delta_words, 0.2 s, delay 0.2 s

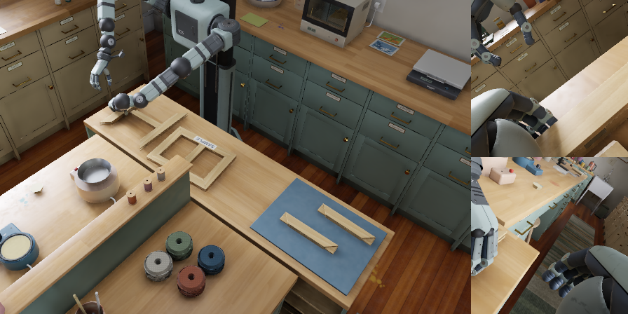R -536 1217 1547, 20 94 -26, -63 -8 -77, 46, tips 12 10 104, 17 68 105, 4 69 105, -10 69 102. L -449 1289 1460, 12 95 28, 78 8 -62, 34, tips 13 -14 104, 17 -61 105, 3 -61 105, -11 -60 102. Base. Camera 1303, 4 73 68, 100 -6 0

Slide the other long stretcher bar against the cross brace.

R right 0 open 1t500500500i500500500m500500500r500500500 L right 5 down 2 near 4 tipright 1 close 16t499484497i500510498m501504499r500502500 B500500500
